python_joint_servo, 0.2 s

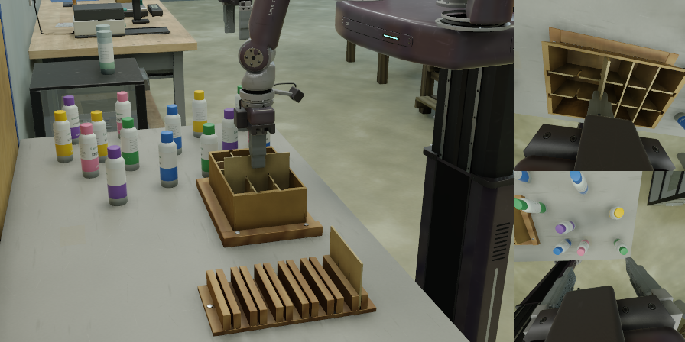R joints 60 13 42 94 0 31 -60, 239 -500 302, 0 0 -100, 0 -100 0, 94. L joints -36 53 33 78 0 16 26, 381 -42 122, 0 0 -100, -16 -99 0, 2. Torso joints 950. Base. Camera 906 1162 625, -37 -85 -37, -92 40 0
right.servo_j([1.048, 0.234, 0.725, 1.637, -0.002, 0.546, -1.047])
right.gripper.move(0.094)
left.servo_j([-0.621, 0.918, 0.579, 1.370, 0.006, 0.275, 0.456])
left.gripper.move(0.002)
torso.move(0.950)
base.move(0.000, 0.000, 0.000)

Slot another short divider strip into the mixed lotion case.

right.servo_j([1.047, 0.234, 0.725, 1.637, -0.002, 0.547, -1.046])
left.servo_j([-0.621, 1.008, 0.582, 1.306, 0.000, 0.240, 0.461])
left.gripper.move(0.000)
